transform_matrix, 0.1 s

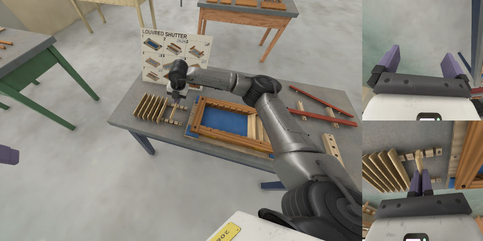R 576 -249 91, 4 3 -100, -76 -65 -5, 5. L 501 323 290, 0 0 -100, 0 -100 0, 94. Base. Head -33 60. Camera 216 -36 588, 42 -27 -87, -55 -84 0
right matrix: 0.646 -0.763 0.041 0.576 -0.764 -0.645 0.026 -0.249 0.006 -0.048 -0.999 0.091; gripper: 0.005
left matrix: 1.000 0.002 -0.002 0.501 0.002 -1.000 -0.001 0.323 -0.002 0.001 -1.000 0.290; gripper: 0.094
base: 0.000 0.000 0.000
head: -0.577 1.046

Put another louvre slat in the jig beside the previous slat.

right matrix: 0.645 -0.756 0.111 0.535 -0.764 -0.638 0.093 -0.288 0.001 -0.145 -0.989 0.093; gripper: 0.000
left matrix: 1.000 0.002 -0.002 0.501 0.002 -1.000 0.000 0.323 -0.002 0.000 -1.000 0.290
